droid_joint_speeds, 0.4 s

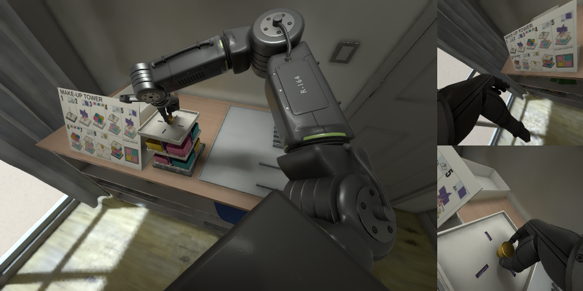R joints 118 32 -119 101 75 -80 106, 572 -170 240, -1 1 -100, 79 -61 -1, 16, tips 12 19 104, 12 57 105, 6 37 54, -8 34 49, -18 34 44. L joints -24 127 29 118 89 -50 57, 504 264 306, 0 0 -100, -100 0 0, 81, tips 13 10 103, 18 -89 104, 3 -90 105, -11 -90 102, -24 -88 86. Torso joints 756. Base. Head -38 49. Camera 115 -47 583, 52 -40 -75, -61 -79 0

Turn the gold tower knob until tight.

[0.01, -0.01, -0.02, 0.00, 0.01, 0.01, 0.01, 0.99, 0.000, 0.000, 0.000, -0.001, 0.004, 0.002, 0.000, 0.003, -0.002, -0.002, 0.002, -0.002, -0.001, 0.002, -0.002, 0.00, 0.00, 0.00, 0.00, 0.00, 0.00, 0.00, 0.00, 0.000, 0.000, 0.000, 0.000, 0.000, 0.000, 0.000, 0.000, 0.000, 0.000, 0.000, 0.000, 0.000, 0.000, 0.000, 0.000, 0.000, 0.000, 0.000, 0.00, 0.00]
